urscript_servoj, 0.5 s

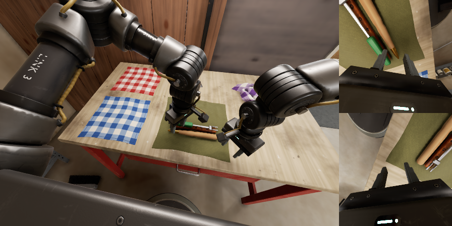R joints 111 24 -110 138 -69 4 70, 369 -174 881, 0 0 -100, 74 67 0, 46. L joints 112 1 -112 111 -66 14 71, 427 35 884, 0 6 -100, -79 62 3, 45. Torso joints 648. Base. Camera 125 14 1339, 63 12 -77, 18 -98 0
servoj([1.9332, 0.4221, -1.9262, 2.4150, -1.1979, 0.0727, 1.2170]) # right
rq_move(148) # right
servoj([1.9574, 0.0168, -1.9505, 1.9454, -1.1448, 0.2453, 1.2321]) # left
rq_move(151) # left
set_torso([0.648])
set_base([0.000, 0.000, 0.0000])

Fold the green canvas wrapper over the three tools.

servoj([1.9138, 0.4035, -1.9117, 2.4137, -1.2076, 0.0627, 0.9313]) # right
rq_move(141) # right
servoj([1.9839, 0.1017, -1.9655, 2.1144, -1.0872, 0.1845, 0.9724]) # left
rq_move(144) # left
set_base([0.000, 0.000, -0.0001])
